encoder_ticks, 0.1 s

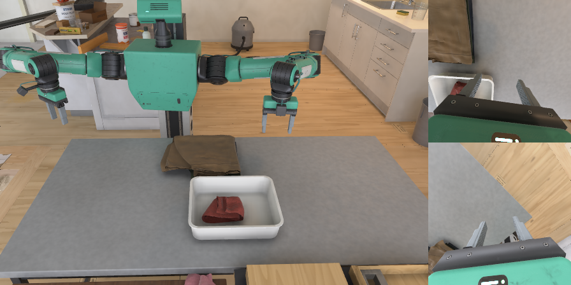R joints 116 66 -96 118 -73 100 -97, 472 -328 205, 0 1 -100, -51 -86 0, 59. L joints 130 75 -113 102 103 -103 27, 503 489 220, 0 0 -100, -1 100 0, 79. Torso joints 508. Base. Camera 1509 338 815, -83 -6 -55, -8 100 1
3363,2799,951,3388,1223,3184,947,59,3530,2898,757,3205,3220,875,2352,79,508,0,0,2048

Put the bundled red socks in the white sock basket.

done
